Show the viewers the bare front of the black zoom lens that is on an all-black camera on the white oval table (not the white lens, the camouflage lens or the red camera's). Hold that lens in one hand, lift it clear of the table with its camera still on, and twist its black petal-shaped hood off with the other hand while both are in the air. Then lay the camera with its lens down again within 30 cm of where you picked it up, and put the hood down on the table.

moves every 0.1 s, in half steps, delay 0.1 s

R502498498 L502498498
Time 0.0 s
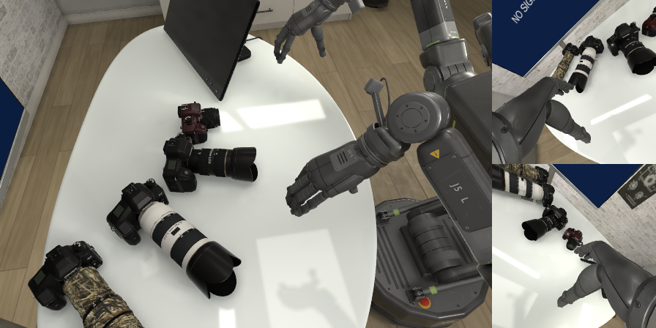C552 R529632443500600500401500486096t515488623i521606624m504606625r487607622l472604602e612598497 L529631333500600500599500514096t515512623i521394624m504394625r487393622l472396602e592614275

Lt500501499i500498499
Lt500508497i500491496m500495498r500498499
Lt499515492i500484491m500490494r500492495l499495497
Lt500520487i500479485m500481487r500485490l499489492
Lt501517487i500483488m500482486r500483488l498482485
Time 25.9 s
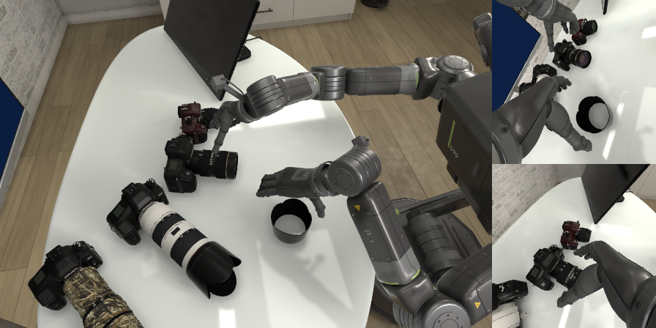C552 R471657396445579474487523596096t515487623i520601626m504607625r487607621l472605602e549648435 L518664349496600495584501446096t515523617i521384618m503384619r487383615l472386595e576662286

done
